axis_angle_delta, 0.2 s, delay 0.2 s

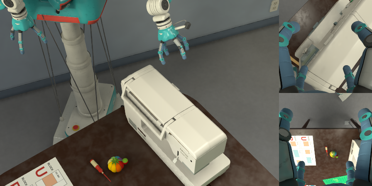R 419 8 482, 0 0 -100, 0 100 0, 126, tips 0 -73 123, 72 0 123, 0 72 123, -72 0 123. L 366 611 421, 33 37 -87, 59 64 50, 110, tips 0 62 123, 61 0 123, 0 -61 123, -61 0 124. Camera 1532 758 1595, -62 -17 -77, -19 98 -6

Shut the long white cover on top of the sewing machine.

done
